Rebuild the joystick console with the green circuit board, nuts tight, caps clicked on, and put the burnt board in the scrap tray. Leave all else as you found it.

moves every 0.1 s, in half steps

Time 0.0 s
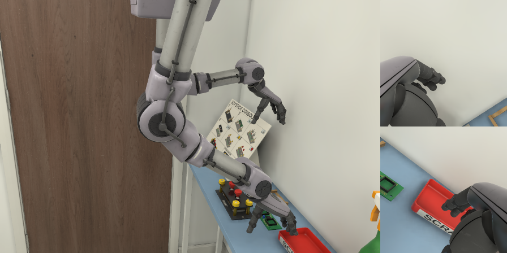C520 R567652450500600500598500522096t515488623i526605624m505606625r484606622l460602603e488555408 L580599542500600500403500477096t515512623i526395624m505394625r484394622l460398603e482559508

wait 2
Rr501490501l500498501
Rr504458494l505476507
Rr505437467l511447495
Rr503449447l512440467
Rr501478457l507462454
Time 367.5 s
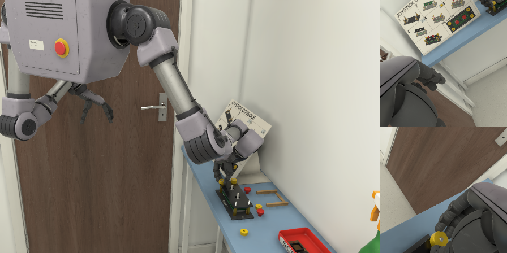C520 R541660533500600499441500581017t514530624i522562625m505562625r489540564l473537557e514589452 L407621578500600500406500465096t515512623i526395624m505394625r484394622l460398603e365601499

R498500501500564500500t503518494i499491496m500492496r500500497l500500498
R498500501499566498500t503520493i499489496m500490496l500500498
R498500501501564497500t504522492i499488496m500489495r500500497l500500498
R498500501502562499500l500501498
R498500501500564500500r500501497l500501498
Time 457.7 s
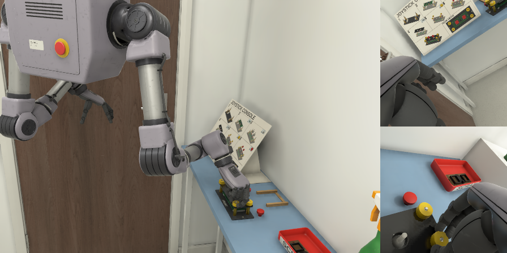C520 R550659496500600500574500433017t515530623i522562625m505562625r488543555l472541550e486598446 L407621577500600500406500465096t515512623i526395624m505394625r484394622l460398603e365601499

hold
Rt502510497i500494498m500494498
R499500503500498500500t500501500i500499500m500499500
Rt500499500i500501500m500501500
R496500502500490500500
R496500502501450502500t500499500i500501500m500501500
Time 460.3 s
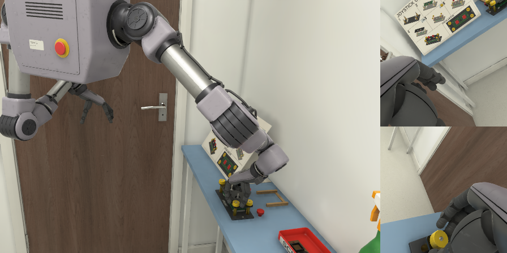C520 R550659496500600501416500554030t515524625i522569625m505569625r489540566l473538559e530566431 L407621578500600500406500465096t515512623i526395624m505394625r484394622l460398603e366601499

hold
hold
R500500500498500501500
hold
hold
R500500500t500504500i500499501m500497500
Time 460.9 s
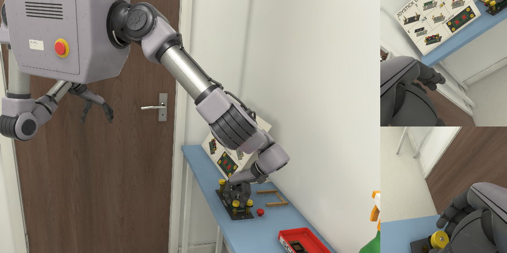C520 R550659495500600500415500552030t515525625i522569625m505569625r489540566l473538559e530568433 L407621578500600500406500465096t515512623i526395624m505394625r484394622l460398603e365601499

Rt500506500i500497501m500495500
R498500501500502500500t500506500i500496500m500495500
Rt500505500i499493500m500495500
R500500500500502500500t500500499i499494500m500495500
R500500500500502500500i499494500m500499500
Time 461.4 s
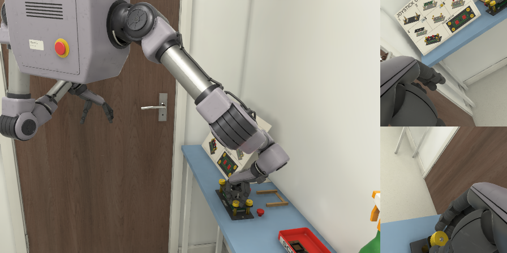C520 R550659495499600500415500553020t515528625i522563626m505563626r489540566l473538559e530568433 L407621578500600500406500465096t515512623i526395624m505394625r484394622l460398603e365601499

R500500500499516498500t500505499i500498499m500498499
R500500500499548498500t501514497i500495498m500495498r500500499l500500499
R500500500500574500500t502519495i500494497m500493497r500500497l500500497
R500500500500586500500i499492498m500492497
R500500500502586499500t502518494i499491497m500491496r500500497
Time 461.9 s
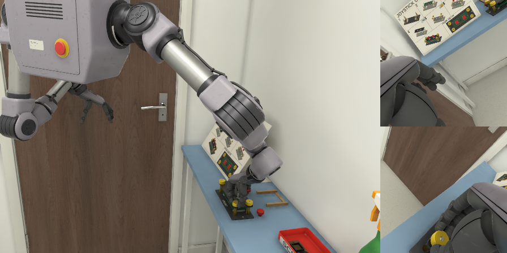C520 R550660495500600499457501590017t515531624i522563626m505563626r489540563l473538556e531559424 L407621578500600500406500465096t515512623i526395624m505394625r484394622l460398603e365601499

R497500499502576499500t502520494i499490497m500490496r500500497l500500498
R498500501502570499500t502520493i499489496l500500498
R498500501502562499500t503520493m500489495r500500497l500500498
R498500501502560499500l500501498
R499500503502560499500r500501497l500501498
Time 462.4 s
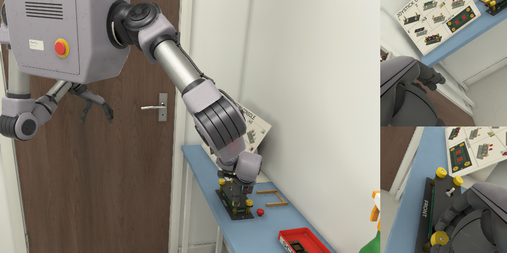C520 R550659495499600500517500599017t514531624i522562625m505563625r489540559l473538553e520561415 L407621578500600500406500465096t515512623i526395624m505394625r484394622l460398603e365601499

R498500501501564497500
R498500501499572498500m500490496r500501498l500501498
R499500503499578498500
R499500503501592497500
R499500503501602497500r500502499l500501499
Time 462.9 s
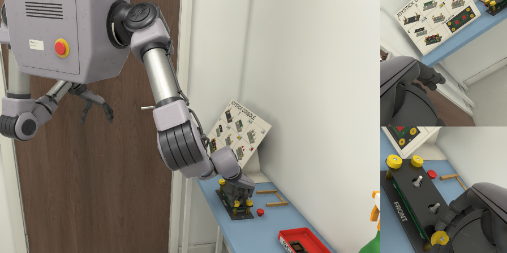C520 R549660496499600500580501560017t514532624i522563625m505563625r488541556l472539551e500574414 L407621577500600500406500465096t515512623i526395624m505394625r484394622l460398603e365601499

R501500502499606498500
R501500502499606498500
R501500502499610498500
R501500502497606499500
R501500502497606499500
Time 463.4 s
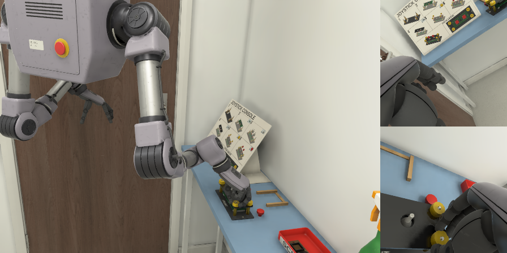C520 R550660496500600501594500466017t515531624i522563625m505563625r488543556l472540551e484592433 L407621578500600500406500465096t515512623i526395624m505394625r484394622l460398603e366601499

R501500502498602501500
R501498502498566501500
R498498501497526499500
hold
hold
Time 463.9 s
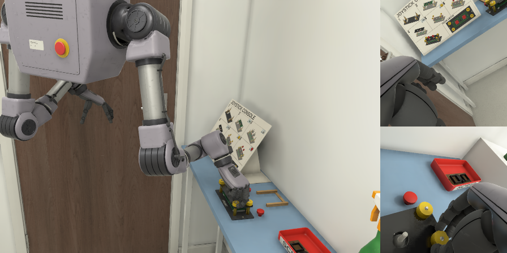C520 R550660496501600501574500432017t515532624i522563625m505563626r488543556l472540551e486598446 L407621578500600500406500465096t515512623i526395624m505394625r484394622l460398603e365601499

Rt503516495i499491497m500491496
Rt501506499i500497499m500496499
R500500500500498500500t500499500i500501500m500501500
R500500500500490500500
R498500501501452502500t500499500m500501500
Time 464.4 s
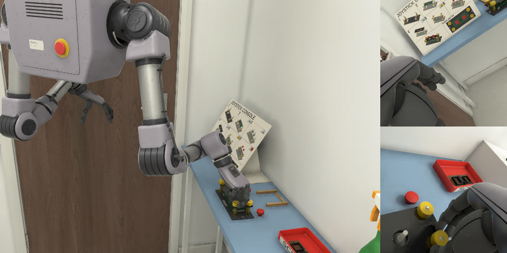C520 R550660496500600500579500439020t515530624i522565626m505565626r488543556l472540551e485598445 L407621578500600500406500465096t515512623i526395624m505394625r484394622l460398603e365601499

R498500501501412502500i500501500m500501500
R499500498500394500500t500498500i500502500m500502500
R497500499500390500500t500494500i500505500m500505500r500499502l500499502
R497500499502388499500r500499505l501498505
R499500498503390501500t500497500r500499505l501497506
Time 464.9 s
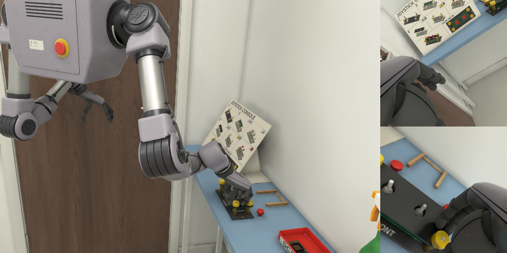C520 R549660496500600499594500533030t515524625i523570626m505569626r488542559l473538554e489585422 L407621577500600500406500465096t515512623i526395624m505394625r484394622l460398603e365601499

R499500498503392501500i500501500m500500499r500499505l500499505
R499500498503392501500i500499500m500501500r500499505l500500504
R501500497501408502500r500499504
R503500496501422502500r500499503
R502500499501434502500l500500501
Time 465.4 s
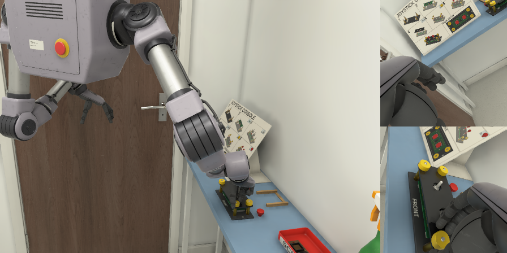C520 R549660496501600500535500594030t515524624i522569626m505570625r489541565l473538559e509568412 L407621578500600500406500465096t515512623i526395624m505394625r484394622l460398603e365601499

R502500499501438502500
R504500498499440503500
R503500496498440501500
R501500497498436501500
R499500498499434503500
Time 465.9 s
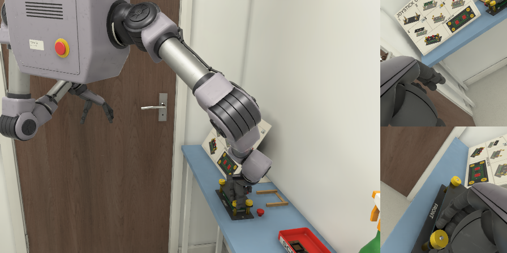C520 R550660495501600500477500597030t515524624i522569626m505570625r489540566l473538560e527557419 L407621578500600500406500465096t515512623i526395624m505394625r484394622l460398603e365601499

R500500500497428504500
R500500500497410504500
R498498501499410503500
R498498501499446503500
hold
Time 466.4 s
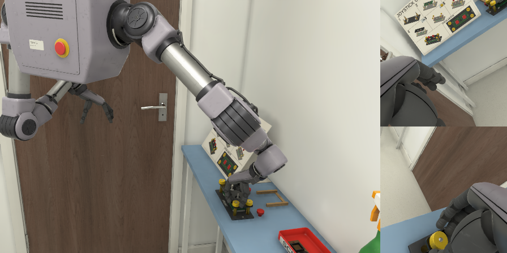C520 R550659495501600500424500565030t515524624i522569626m505570625r489540566l473538560e531564429 L407621578500600500406500465096t515512623i526395624m505394625r484394622l460398603e366601499

hold
hold
hold
Rt500501500i500498500m500499500
Rt500505500i500495500m500496500
R500500500501502502500t500505500i499494500m500495500
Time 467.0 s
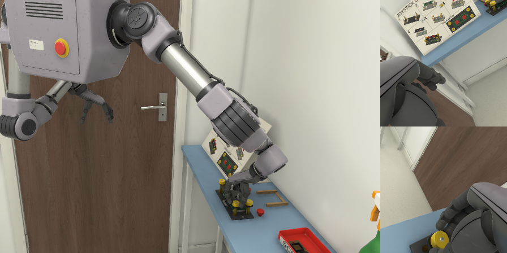C520 R550659495500600500425500566025t515527625i522566626m505567625r489540566l473538560e531565430 L407621578500600500406500465096t515512623i526395624m505394625r484394622l460398603e365601499

Rt500505500i499494500m500495500
R500500500500504500500t500505500i499494500m500495500
R500500500500508500500t500499500i500499500m500495500
R500500500500528500500t500505499i500496499m500498499
R500500500499552498500t502515495i499492497m500495497r500500498l500500498
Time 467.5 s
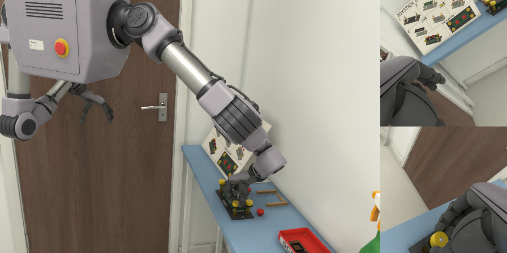C520 R550659495500600500436500577019t515529625i522562626m505563626r489540566l473538559e531562428 L407621578500600500406500465096t515512623i526395624m505394625r484394622l460398603e365601499

R500500500500562500500t503524492i499488496m500491495r500500497
R500500500500564500500t503525491i499487495m500489495l500500497
R500500500499564498500i499486495m500488495r500500497
R500500500501564497500t503520493i499488496m500489496r500500497l500500498
R503500501502562499500t503518494i499490497m500491496l500500498
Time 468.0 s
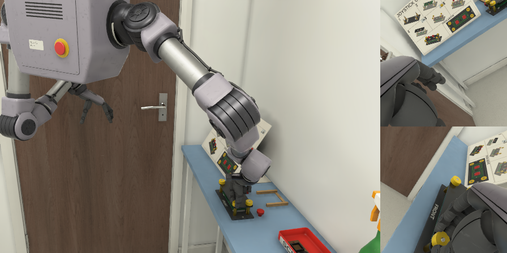C520 R549660495500600499491501600016t513531624i522561625m505564625r489540561l473538556e527557418 L407621578500600500406500465096t515512623i526395624m505394625r484394622l460398603e365601499

R503500501502562499500t504520494i499489497m500489496r500501497l500500498
R503500501502562499500t505523492i499488496m500488495l500500498
R503500501501558497500t506524492m500487495r500501497l500501498
R503500501499546498500t507524491m500487494l500501498
R502500499499532498500r500501498l500501498
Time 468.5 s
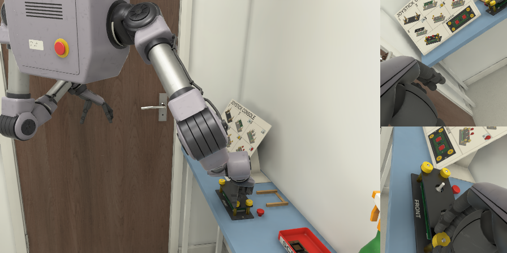C520 R549660496499600500539500592016t511531624i522560625m505564625r488542557l473539553e511566413 L407621578500600500406500465096t515512623i526395624m505394625r484394622l460398603e365601499

R504500498501526497500
R502500499500500500500t509524491r500501499l500501499
hold
hold
hold
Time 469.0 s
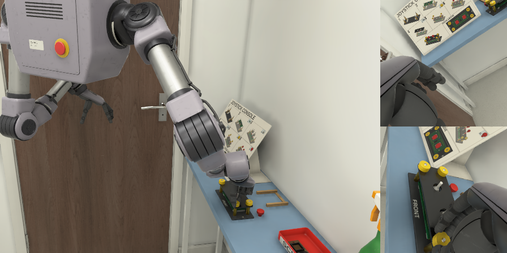C520 R549660496499600500541500591016t512531624i522560625m505564625r488543556l472540551e509567412 L407621578500600500406500465096t515512623i526395624m505394625r484394622l460398603e365601499

Rt509524492
hold
R502498499500512500500
R504498498499530498500
R504500498499542498500
R504500498499546498500
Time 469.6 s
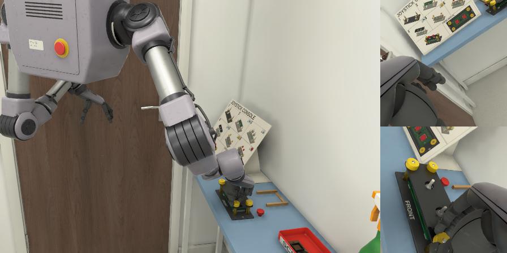C520 R549660496499600500560500580014t517533624i522559625m505564625r488543556l472540551e505570413 L406621578500600500406500465096t515512623i526395624m505394625r484394622l460398603e365601499

R505498497499546498500
R504498498500498500500t504521491m500485494
Rt500517493m500484493
Rt496513494m500488495
Rt494511496i499492497m500488495
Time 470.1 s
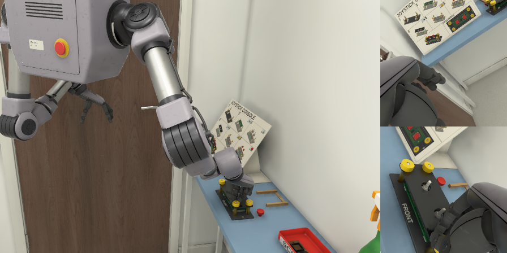C520 R549659497499600501562500578000t523544620i521555624m505562625r488543556l472540551e503572413 L406621578500600500406500465096t515512623i526395624m505394625r484394622l460398603e365601499

hold
hold
R503500496500500500500
Rt495511495i499490496m500486494
R503500496
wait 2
R501500497
hold
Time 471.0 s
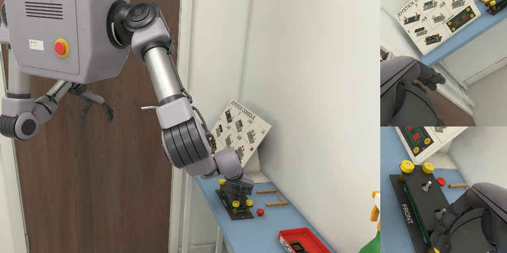C520 R549659498499600501562500578000t523544621i521554624m505562626r488543556l472540551e502572413 L407621578500600500406500465096t515512623i526395624m505394625r484394622l460398603e365601499

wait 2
Rt496510496i499494498m500488495
Rt494499499i500503500m500496497r500499503l500499502
Rt493483503i501514502m500506499r500498508l501498505
Rt493475504i502519502m500511500r500499507l501498506
Rt493474503m500512500r500499506l500499505
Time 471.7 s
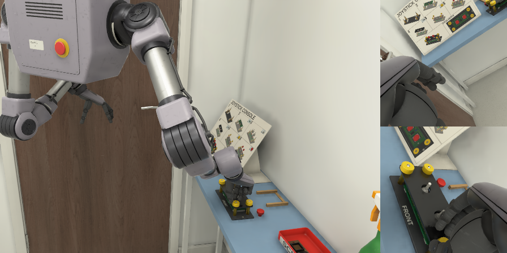C520 R549659498499600501562500578027t518528624i522570626m505569625r489541563l473537557e502572413 L407621578500600500406500465096t515512623i526395624m505394625r484394622l460398603e365601499

R502502495t493478502i501508500m500507501r500499504l500500504
Rt498494500m500502500
Rt500501500
R502496499t501505500i500499500
R502484495497500499500
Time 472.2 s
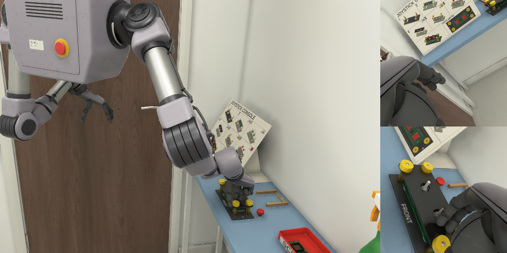C520 R549658497499600501563500578040t514519624i523574626m505574625r489540566l473538560e503572413 L407621578500600500406500465096t515512623i526395624m505394625r484394622l460398603e365601499

R506470503
R518458531500498500500
R532458562500494500500
R543474588499492498500
R547490604499492498500
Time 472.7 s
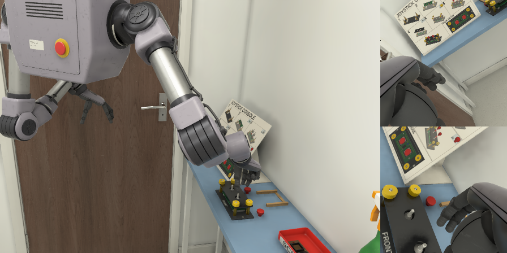C520 R557650511500600500559500581038t514520624i523573626m505574625r489540566l473538560e511573419 L407621577500600500406500465096t515512623i526395624m505394625r484394622l460398603e365601499

R547498608500492500500
R549506603500492500500
R542520586499492498500
R531534569499494498500
R519544542499496498500
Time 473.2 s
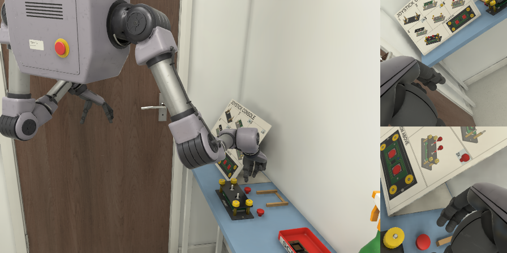C520 R568655535500600499553501585038t515520624i523573626m505574625r489540566l473538560e510590447 L407621578500600500406500465096t515512623i526395624m505394625r484394622l460398603e366601499

R509544518
R503530505
R500514500
hold
hold
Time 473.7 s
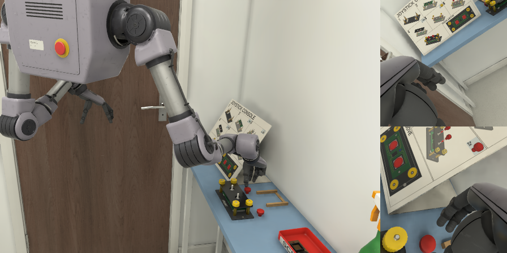C520 R569661536501600499553501585038t515520624i523573626m505574625r489540566l473538560e508593453 L407621578500600500406500465096t515512623i526395624m505394625r484394622l460398603e365601499

R500500500
hold
R498506501
R496522502503500501500
R496536505
R497538504
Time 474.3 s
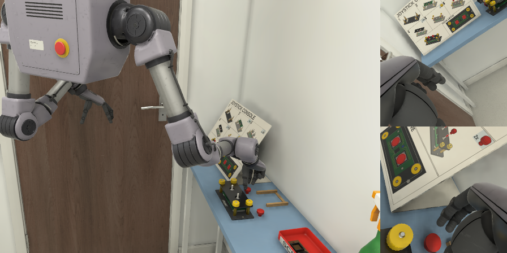C520 R568665537500600500553500585038t515520624i523573626m505574625r489540566l473538560e506594455 L407621578500600500406500465096t515512623i526395624m505394625r484394622l460398603e365601499

R498530501
R500516500
hold
hold
Ri500498500m500499500
Rt500504500i499494500m500495500
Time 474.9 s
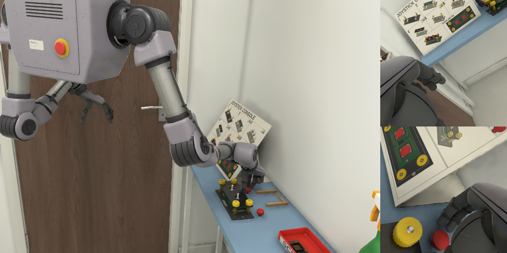C520 R568669537500600500553500585038t515520624i523573626m505573625r489540566l473538560e505595458 L407621578500600500406500465096t515512623i526395624m505394625r484394622l460398603e365601499

Ri499494500
Rt500504500i499493499m500495500
Rt500504500i499493499m500495500
Rt500504500m500495500
Rt500504500i500496500m500495500
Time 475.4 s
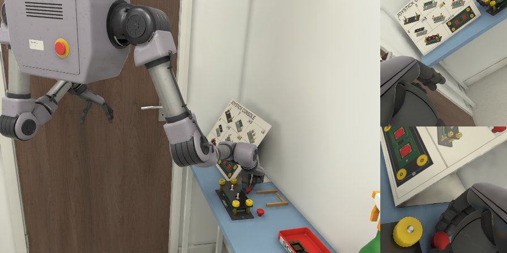C520 R568669537500600500553500585024t514525624i522563625m505565625r489540566l473538560e505595458 L407621578500600500406500465096t515512623i526395624m505394625r484394622l460398603e365601499

Rt500499500i500501500m500495500
Rm500497500
Rt501510498i500496499m500497498r500500499l500500499
Rt502521495i499491498m500494497r500500497l500500497
Rt502516496i499493498m500495497
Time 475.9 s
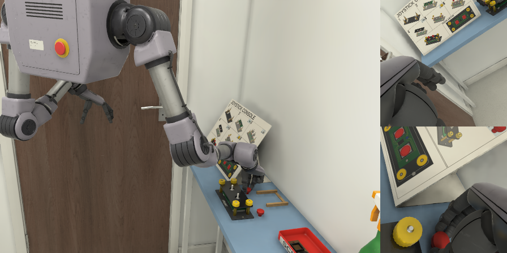C520 R568669537500600500553500585020t515527624i522562625m505563625r489540565l473538559e505595458 L407621578500600500406500465096t515512623i526395624m505394625r484394622l460398603e365601499

Rt501515496i499493498m500493497r500500497
R500494500t502517495i499491497m500491496r500500497l500500498
R500484500t502519494i499490497m500490496l500500498
R495464496r500500497l500500498
R488446490t502519494l500500498
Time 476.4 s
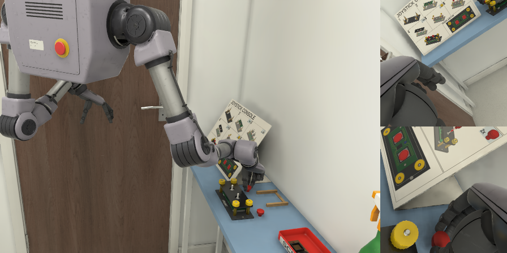C520 R568665537500600500553500585019t515528624i522562625m505563625r489540561l473538555e506594455 L407621578500600500406500465096t515512623i526395624m505394625r484394622l460398603e365601499

R470434477502498499500t502521493i499489496m500489495r500501497l500501498
R452432464t502524492i499487496m500488495l500501498
R441444456t503526491i499486495m500487494r500501498l500501498
R442458458501500502500r500501498l500501498
R450472465
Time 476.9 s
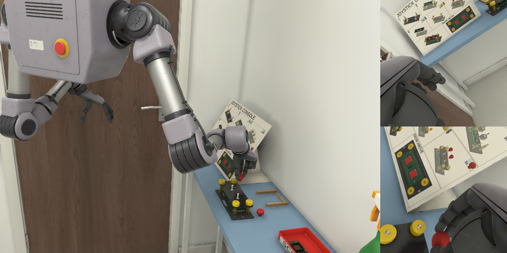C520 R555649528501600501553498585019t514529624i522562625m505563625r488541557l473539552e505587435 L407621578500600500406500465096t515512623i526395624m505394625r484394622l460398603e365601499

R459484469
R476496481500500500500
R492506493
R498508501
hold
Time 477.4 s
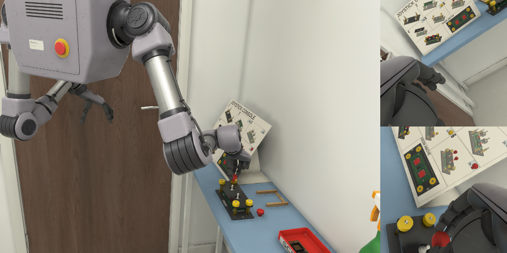C520 R549648523501600501553498585019t514529624i522561625m505563625r488542556l472539551e503585429 L407621578500600500406500465096t515512623i526395624m505394625r484394622l460398603e365601499

hold
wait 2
R500502500
R500504500
R500508500
R500510500
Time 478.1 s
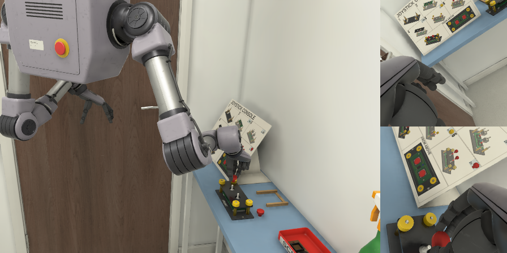C520 R550649523501600501553498585019t514529624i522561625m505563625r488542556l472539551e502586430 L407621578500600500406500465096t515512623i526395624m505394625r484394622l460398603e365601499

R500510500
R500508500
R499508503
R501510502
R500510500
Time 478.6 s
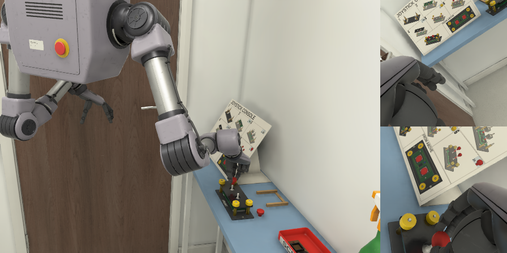C520 R550652524501600501553498585019t514529624i522561625m505563625r488542556l472539551e501587431 L407621578500600500406500465096t515512623i526395624m505394625r484394622l460398603e365601499

R500508500
R500508500
R500508500
R500510500
R500510500
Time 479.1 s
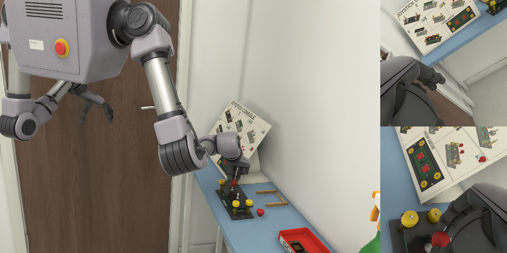C520 R550654524501600501553498585019t514528624i522561625m505563625r488542556l472539551e499588432 L407621578500600500406500465096t515512623i526395624m505394625r484394622l460398603e365601499

R500510500
R500508500
R500506500
hold
R499504498
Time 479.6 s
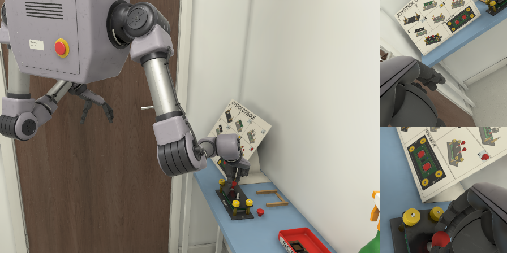C520 R550656524501600501553498585019t514529624i522561625m505563625r488542556l472539551e499589433 L407621578500600500406500465096t515512623i526395624m505394625r484394622l460398603e365601499

hold
hold
hold
R500508500
R500510500
R499512498
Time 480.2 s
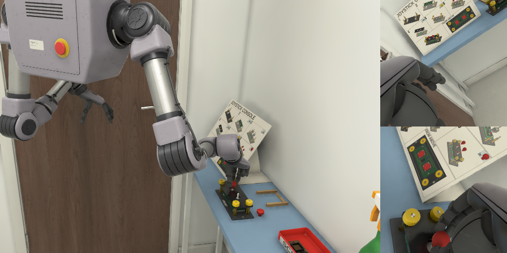C520 R550656524501600501552498585019t514528624i522561625m505563625r488542556l472539551e498589433 L407621578500600500406500465096t515512623i526395624m505394625r484394622l460398603e365601499

R499514498i499486495m500488496r500501500l500501500
R498516496
R498518496
R498520496
R497500499500500500500t503527490i499488496m500488495
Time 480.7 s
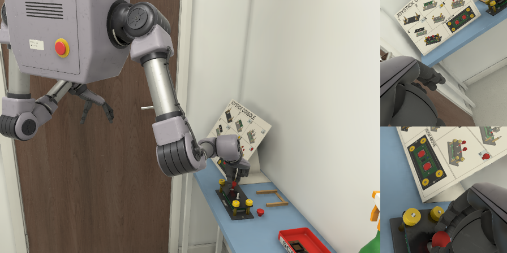C520 R550657524502600502552498585018t514528624i522560625m505562625r488543556l472540551e498589433 L407621578500600500406500465096t515512623i526395624m505394625r484394622l460398603e365601499

hold
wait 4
R499502498t503521493i499490496m500490495
Rt501508498i500496499m500496498
Rt500499500i500501500m500500501
Rm500501500
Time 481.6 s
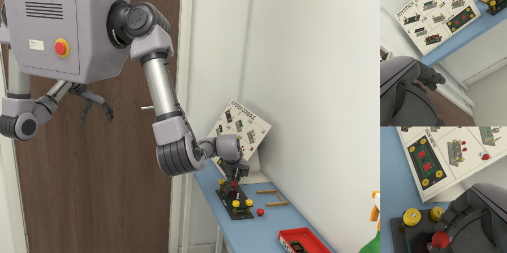C520 R550656524502600502552498585022t514526624i522563625m505564626r488543556l472540551e498589433 L407621578500600500406500465096t515512623i526395624m505394625r484394622l460398603e365601499

Ri500501500
Rt500499500i500501500m500501500
Rt500498500i500502500m500502500
Rt500494500i501508500m500507500r500499502l500499502
Rt501493500i501510500m500510499r500499505l501498505
Rt501496500m500507500r500499505l501498506
Ri500503500m500503500r500499506l500499505
